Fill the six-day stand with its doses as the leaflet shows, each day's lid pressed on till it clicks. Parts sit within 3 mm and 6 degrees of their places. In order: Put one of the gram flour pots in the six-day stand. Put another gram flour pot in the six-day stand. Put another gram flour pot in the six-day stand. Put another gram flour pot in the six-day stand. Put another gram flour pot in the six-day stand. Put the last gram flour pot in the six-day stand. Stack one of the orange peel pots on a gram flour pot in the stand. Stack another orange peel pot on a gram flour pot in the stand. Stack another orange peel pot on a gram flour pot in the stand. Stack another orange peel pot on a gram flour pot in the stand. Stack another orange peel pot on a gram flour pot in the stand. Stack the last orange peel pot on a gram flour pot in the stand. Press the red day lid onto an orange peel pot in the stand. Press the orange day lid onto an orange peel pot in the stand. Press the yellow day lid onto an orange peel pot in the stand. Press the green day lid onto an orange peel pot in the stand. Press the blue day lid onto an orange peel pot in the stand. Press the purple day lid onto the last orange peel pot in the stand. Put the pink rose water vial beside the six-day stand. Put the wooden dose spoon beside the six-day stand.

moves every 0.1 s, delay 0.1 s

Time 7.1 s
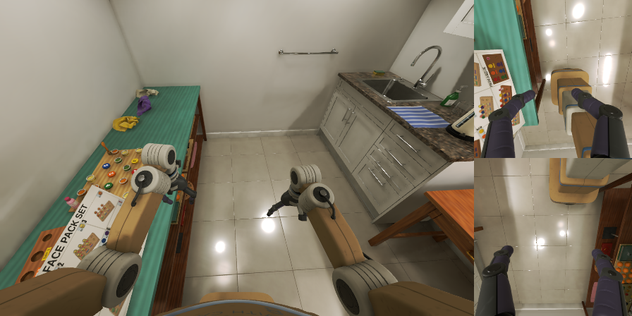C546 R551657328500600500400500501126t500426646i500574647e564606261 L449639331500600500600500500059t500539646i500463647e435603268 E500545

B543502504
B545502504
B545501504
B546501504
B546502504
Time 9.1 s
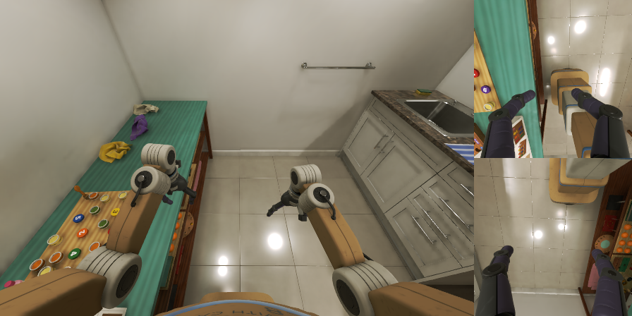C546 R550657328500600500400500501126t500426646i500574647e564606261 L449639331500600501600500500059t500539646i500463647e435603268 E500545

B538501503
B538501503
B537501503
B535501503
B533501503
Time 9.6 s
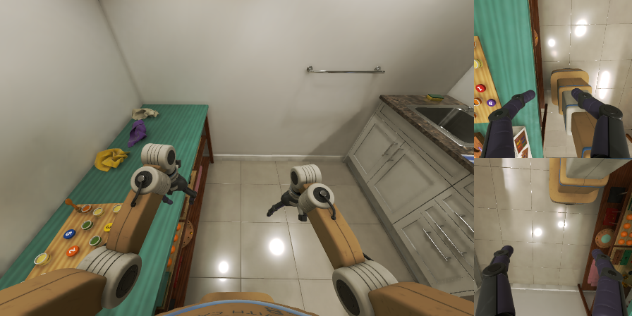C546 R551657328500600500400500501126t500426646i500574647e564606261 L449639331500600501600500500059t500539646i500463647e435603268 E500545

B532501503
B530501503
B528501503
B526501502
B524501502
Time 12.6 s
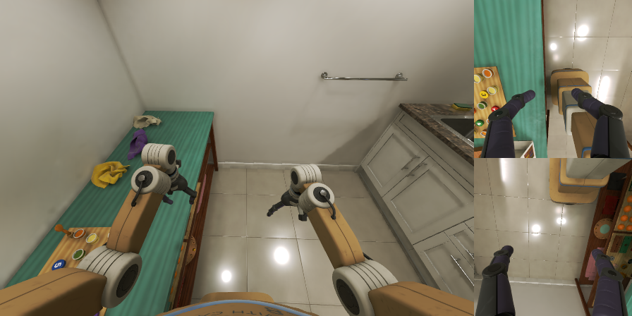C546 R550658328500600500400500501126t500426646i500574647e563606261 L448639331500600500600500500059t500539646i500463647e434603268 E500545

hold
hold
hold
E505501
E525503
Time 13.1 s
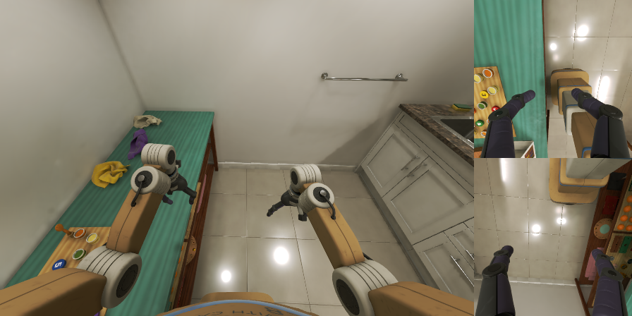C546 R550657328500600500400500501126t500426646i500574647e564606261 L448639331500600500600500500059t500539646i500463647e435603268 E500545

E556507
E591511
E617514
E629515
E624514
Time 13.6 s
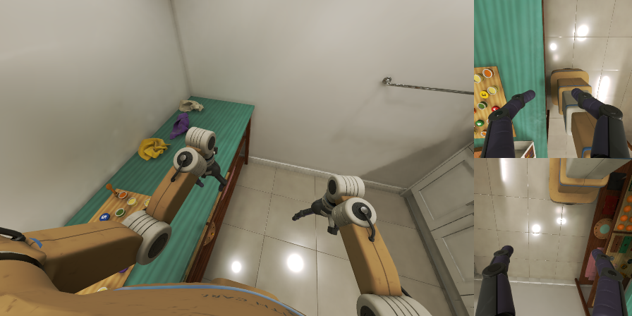C548 R579657308500600500405500532126t500426646i500574647e570605240 L483638343500600500595500469059t500539646i500463647e450602286 E518548

E603512
E568508
hold
hold
hold
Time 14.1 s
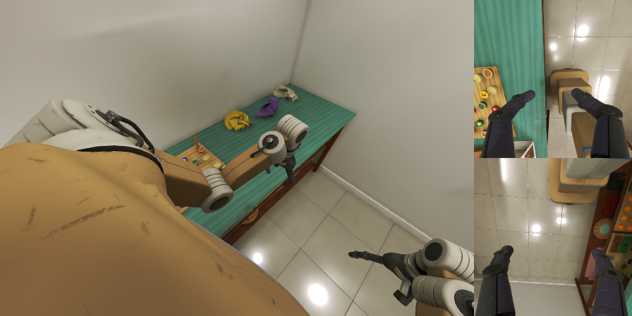C551 R606655261500600500432500574126t500426646i500574647e566604205 L539637338500600500568500427059t500539646i500463647e484601304 E547551

hold
hold
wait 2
L500498502500500499500
L504495510500498496500
L509490524501495491500
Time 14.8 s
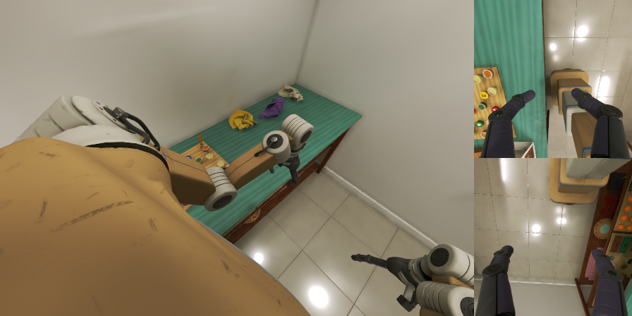C552 R607655259500600500433500575126t500426646i500574647e566604204 L541637338502600500567499426059t500539646i500463647e485601305 E548551

L513484541502493485500
L514478558504490480500
L510472573507487477500
L500468585510484477500
L485468590513480478500e512479524
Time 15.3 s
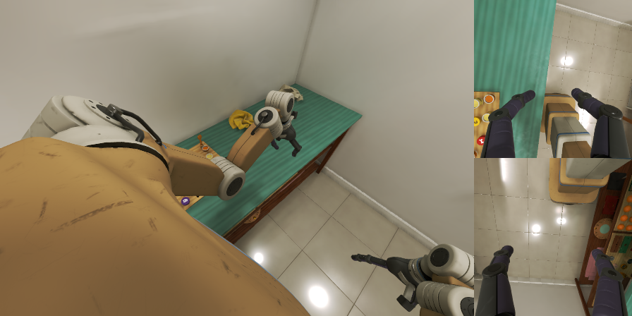C552 R607655259500600500433500575126t500426646i500574647e566604204 L549627367532594509576480438059t500539646i500463647e490596310 E548551

L470471592514477481500e513477523
L456481580513475487500e512477520
L448492565510475492500e512477517
L444505548506476498500e512477515
L450515526501480502500e510478513
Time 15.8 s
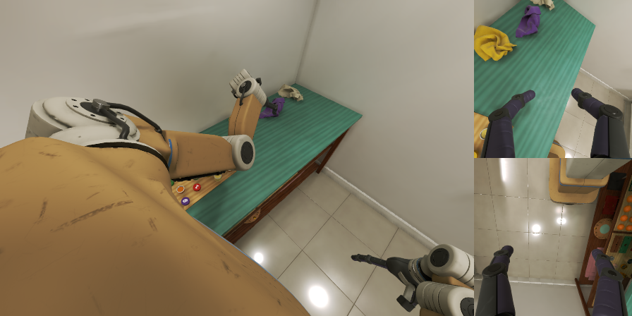C552 R606655259500600500433500575126t500426646i500574647e566604204 L530617411546578543588467467059t500539646i500462647e497584321 E548551

L458521510497483504500e509480511
L470522497494488505500e508482508
L480519491493492504500e506485507
L488514490494495503500e504489505
L494507492496497503500e502493504
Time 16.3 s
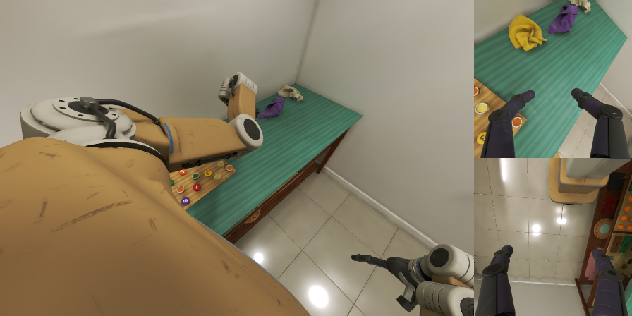C552 R607655259500600500433500575126t500426646i500574647e566604204 L512629414531583545595469491059t500539646i500462647e501574326 E548551

hold
hold
hold
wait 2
L499497497
L499496497
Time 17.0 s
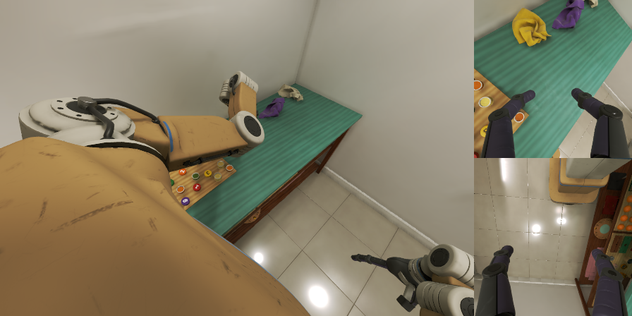C552 R607655259500600500433500575126t500426646i500574647e566604204 L511630413529585544596471493059t500539646i500462647e502573327 E548551

L499497497
hold
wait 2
L497497499501500500500
L490494503503499501500e501495503
L480490508505498504500e503489505
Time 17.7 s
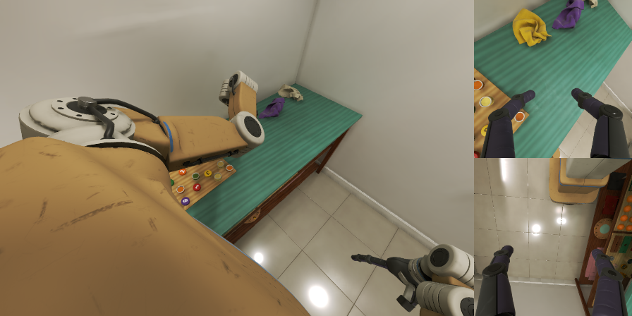C552 R606655259500600500433500575126t500426646i500574647e566604204 L511629413529585544596471493059t500539646i500462647e502573326 E548551

L469486511506497507500e504483508
L458483511506495510500e506477510
L449480510506493512500e507469512
L446475508505491512500e506458515
L448467507503489510500e503449517
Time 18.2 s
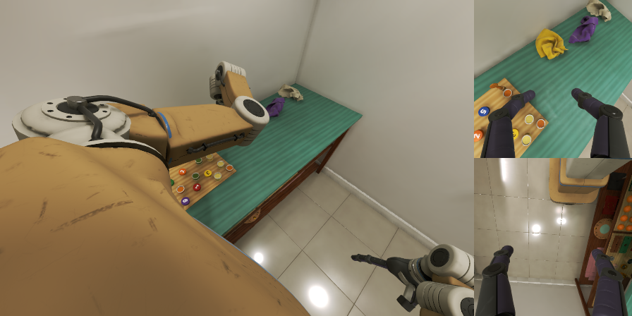C552 R606655259500600500433500575126t500426646i500574647e566604204 L492622419514582555599485498059t500539646i500462647e504563330 E548551

L453462505502486508500e499441517
Re501499502 L461463500500486505500e496438513
L469468493497487503500e491438510
L478474485493489501500e488440505
L488481479491491500500e486447502
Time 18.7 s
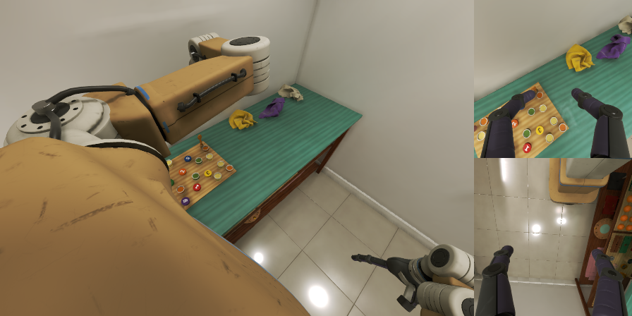C552 R607655259500600500434500575126t500426646i500574647e566604204 L469606421492582557598496519060t500539646i500462647e504533337 E548551

L496486476490494499500e485454499
L502490477490497498500e485463498
L505492480492498498500e487473498
L505494485494499498500e491482498
L503496491e495492500
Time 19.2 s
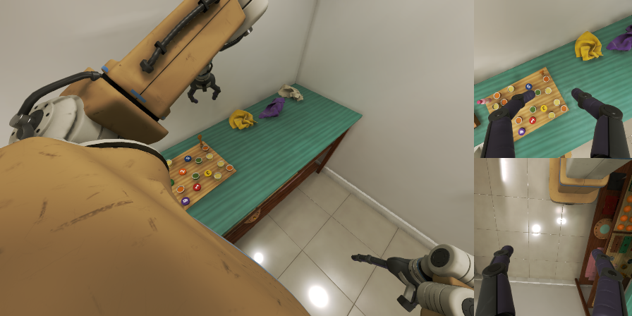C552 R607655259500600500434500575126t500426646i500574647e566604204 L467600410490590542596498528060t500539646i500462647e497510337 E548551

hold
L500498498499500500500
hold
hold
hold
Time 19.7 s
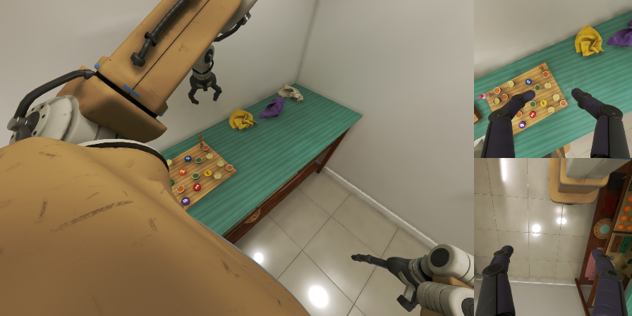C552 R607655259500600500433500575126t500426646i500574647e566604204 L468600408491592539596498529060t500539646i500462647e495508337 E548551

R500503498e501502502 L499502498e504510501
R500508498e501508502 L500507498e507520500
R499513499e501514502 L500513498e507526500
R500517499e501518503 L500516499e506529500
R500521498e501520502 L500521499e506533501
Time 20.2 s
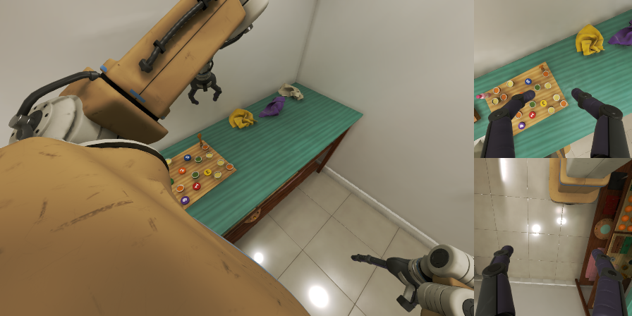C552 R607656259500600500434500575126t500426646i500574647e566604204 L468600408491592539596498529060t500539646i500462647e497511337 E548551

R500526498e501521502 L500525498e506536502
R500525498e501520502 L499525498e505534501
R499521499e501519502 L499520498e503529501
R500518498e501519502 L500517498e502525500
R500519498e502520502 L500518498e502526500
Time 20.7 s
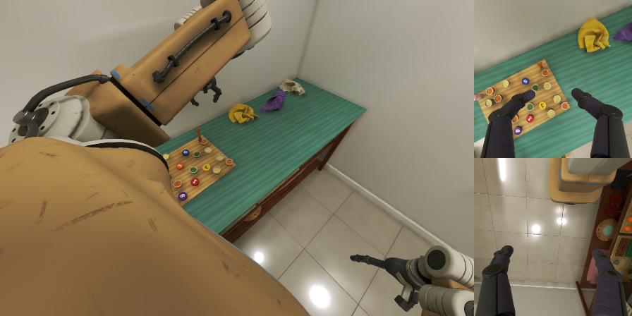C552 R606657259500600500433500575126t500426646i500574647e565604204 L468602408491592539596498529060t500539646i500462647e500517337 E548551

R500519499e502520502 L500519498e502527500
R500520498e502520502 L500520498e502527501
R500520498e501520502 L500519498e502527500
R499520499e501520502 L500519498e502527501
R500519499e502520502 L499518499e501526501
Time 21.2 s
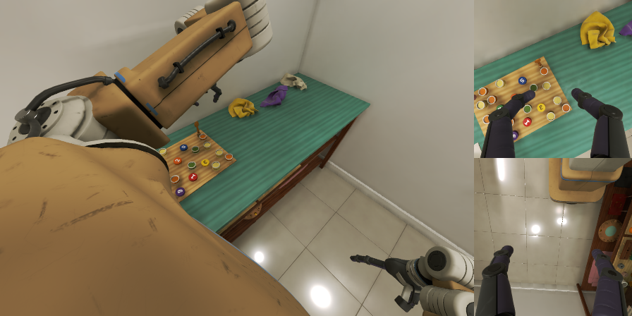C552 R606657258500600500434500575126t500426646i500574647e565604204 L468602408491592539596498529060t500539646i500462647e501519337 E548551

R500520498e502520502 L499519499e501526501
R500519498e502520502 L500519498e502526501
R499520499e502520502 L500519498e502527500
R500520499e502520502 L500519498e502527501
R500520499e502520502 L500519498e502527501
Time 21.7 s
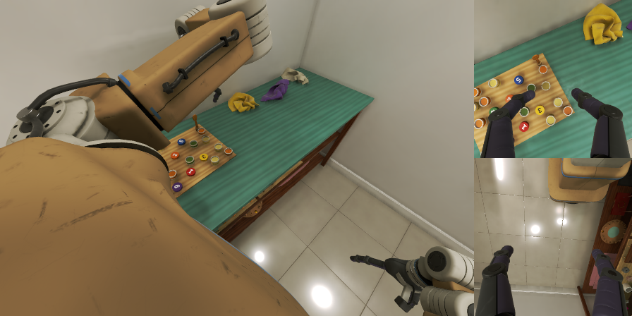C552 R606657258500600500433500575126t500426646i500574647e565604204 L468602408491592539596498529060t500539646i500462647e502521337 E548551

R500519499e501520502 L500518498e502526501
R500520498e501520502 L500520498e502528501
R500519498e501520503 L499519499e502528501
R499517499e501520503 L500516499e502527501
R499512499e501519503 L500511498e502524500
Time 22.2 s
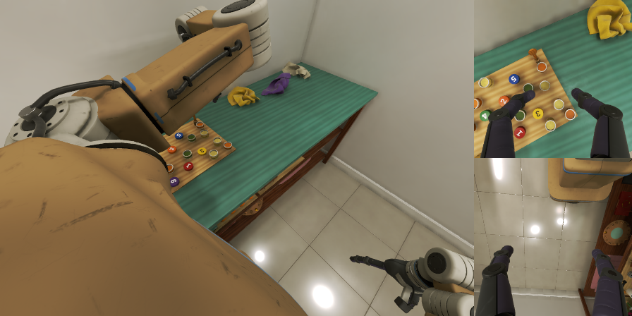C552 R606657258500600500433500575126t500426646i500574647e565604204 L467602408491592539596498529060t500539646i500462647e503524337 E548551

R500508499e501513503 L500508498e502519500
Le500510501
hold
hold
hold
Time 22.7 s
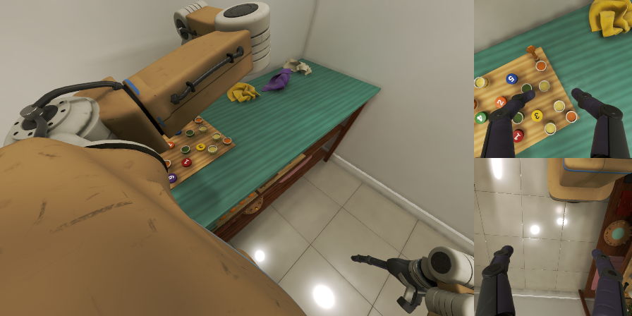C552 R606655258500600500433500575126t500426646i500574647e564604205 L467600408491592539596498529060t500539646i500462647e503526337 E548551

hold
L501507493501496500500
L503517487502491501500
L505525484502487502500
L508530483502484502500
L509533483502483502500
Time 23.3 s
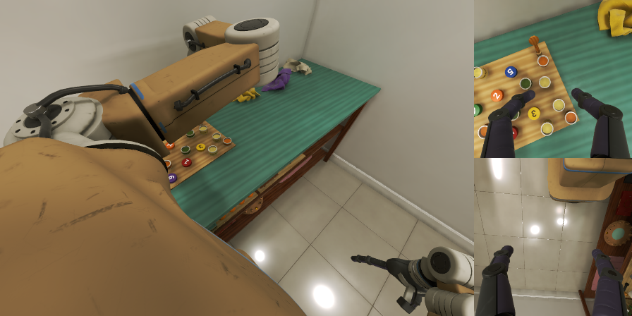C552 R606655258500600500433500575126t500426646i500574647e565604205 L468606404485591539592498539060t500539646i500462647e508531333 E548551

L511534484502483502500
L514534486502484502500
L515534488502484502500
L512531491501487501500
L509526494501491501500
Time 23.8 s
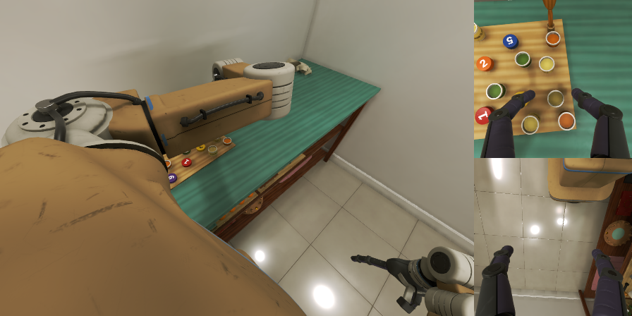C552 R606655258500600500433500575126t500426646i500574647e564604205 L474625397470589535576499565060t500539646i500462647e514544324 E548551

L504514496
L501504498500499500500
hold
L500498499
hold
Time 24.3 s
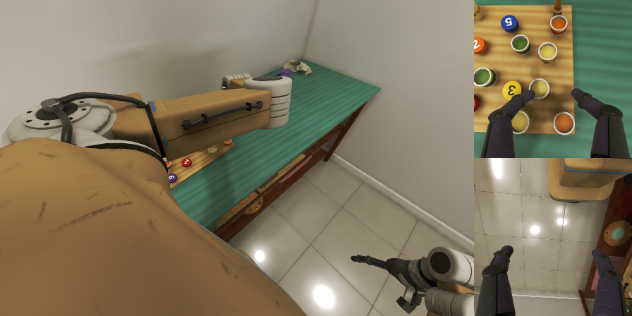C552 R606655258500600500433500575126t500426646i500574647e564604205 L477633395467588533570500571060t500539646i500462647e514548324 E548551

hold
L493494506500495500500t500497500i500504500
L487490512500489500500t500492499i500511498
L485491512500485500500t500496499i500505499
L486495507500483500500t500501500i500498500
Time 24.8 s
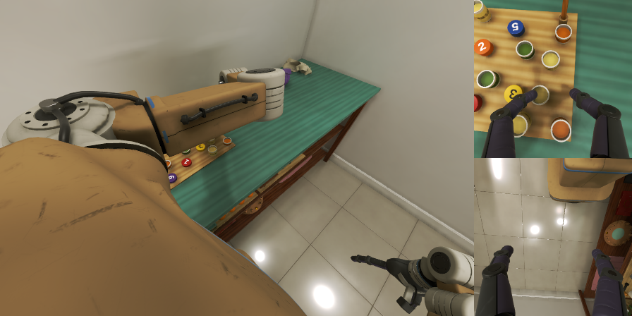C552 R606655258500600500433500575126t500426646i500574647e564604205 L473631399464589529562500578048t500534646i500469646e512546328 E548551

L490497497500482500500
L495499487500482500500
L499503481500484500500
L501506481500488500500i500499500
L500504487500494500500
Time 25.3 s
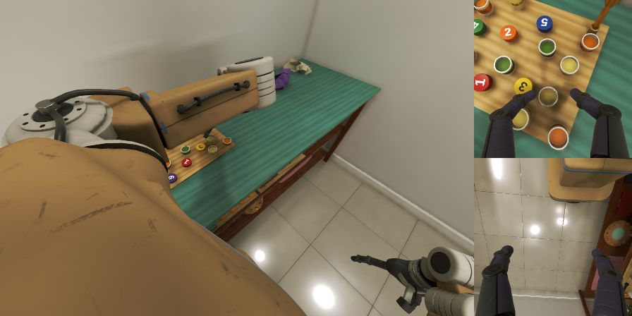C552 R606655258500600500433500575126t500426646i500574647e564604205 L470632395457589516535500594054t500536646i500465646e507544333 E548551

L500501494
hold
hold
L500506499t500495500i500505500
L500514499
L499517499t500495500i500505500
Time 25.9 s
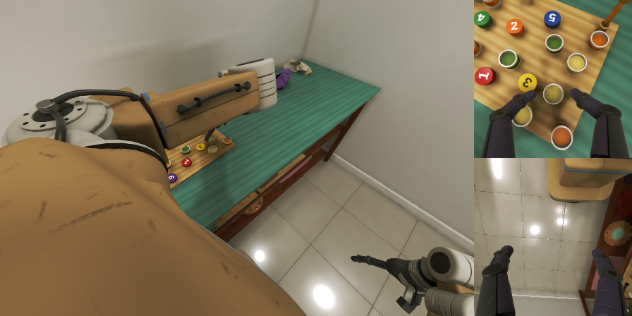C552 R606655258500600500433500575126t500426646i500574647e564604205 L470634393456589515532500595053t500535646i500465646e508545333 E548551

L499514499t500495500i500505500
L500508498t500495500i500505500
Lt500495500i500505500
Lt500495500i500505500
Lt500499500i500501500
